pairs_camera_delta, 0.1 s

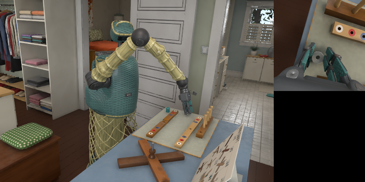R 391 151 1627, 24 96 13, -52 24 -82, 36. Base. Camera 669, 5 -95 -31

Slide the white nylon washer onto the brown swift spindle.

position x=-9 y=-16 z=-24 rotation rx=-0.1 ry=+1.0 rz=+0.3 grip=-36 | base forward=+0 left=+0 turn_left=+0.0
